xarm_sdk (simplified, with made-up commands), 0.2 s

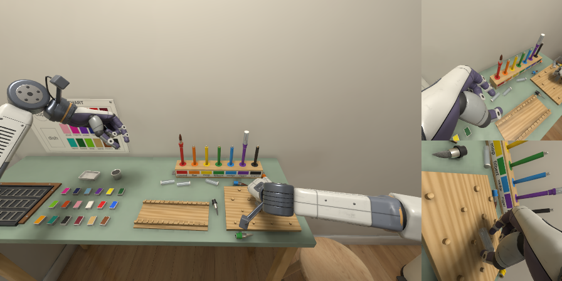R 552 -180 31, 22 -42 -88, 89 46 0, 20, tips 15 23 125, 15 72 126, 6 43 74, -10 40 66, -21 39 59. L 585 280 262, -26 -57 -78, -95 31 9, 13, tips 15 -27 124, 15 -66 126, 6 -43 74, -10 -40 66, -21 -39 60. Base. Camera 139 1 558, 84 1 -55, 1 -100 0
right.set_servo_cartesian([551.9, -180.4, 31.1, 179.9, 28.6, 117.2])
right.set_gripper_position(175)
right.move_thumb(15.2, 22.7, 124.6)
right.move_index(14.9, 71.6, 125.8)
right.move_middle(6.0, 43.5, 74.0)
right.move_ring(-10.0, 40.1, 65.9)
right.move_little(-21.5, 38.7, 58.7)
left.set_servo_cartesian([585.3, 279.7, 261.8, 173.8, -37.9, -104.3])
left.set_gripper_position(115)
left.move_thumb(15.4, -26.7, 124.4)
left.move_index(15.3, -66.4, 125.7)
left.move_middle(6.2, -43.0, 74.1)
left.move_ring(-9.6, -39.9, 65.8)
left.move_little(-21.0, -38.7, 60.0)
base.move(0.0, 0.0, 0.0)

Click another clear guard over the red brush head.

right.set_servo_cartesian([552.0, -180.7, 45.2, 179.1, 21.2, 114.9])
right.set_gripper_position(177)
right.move_thumb(15.3, 22.8, 124.7)
right.move_index(14.6, 71.1, 125.7)
right.move_middle(6.0, 43.7, 74.6)
right.move_ring(-10.0, 40.2, 66.3)
right.move_little(-21.2, 38.7, 59.7)
left.set_servo_cartesian([585.2, 279.7, 261.7, 173.8, -37.9, -104.3])
left.set_gripper_position(116)
left.move_thumb(15.4, -26.1, 124.4)
left.move_index(15.2, -66.1, 125.7)
left.move_middle(6.1, -43.2, 74.3)
left.move_ring(-9.7, -39.9, 65.7)
left.move_little(-20.8, -38.6, 60.0)
base.move(0.2, 0.0, 0.0)
